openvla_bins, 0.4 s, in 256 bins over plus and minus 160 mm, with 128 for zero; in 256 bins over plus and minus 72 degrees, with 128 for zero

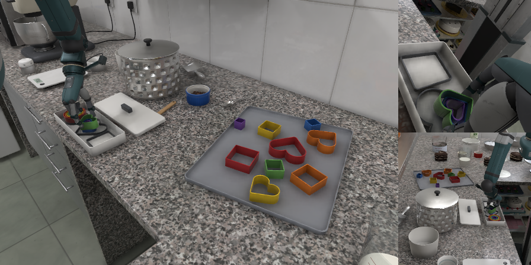R -356 -43 901, 24 82 51, -27 57 -78, 31, tips 15 14 125, 15 78 125, 6 44 68. Base. Camera 498, -3 -83 -56

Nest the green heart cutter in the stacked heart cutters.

128 135 133 128 128 128 43 128 128 128 128 128 128 128 128 128 128 128 128
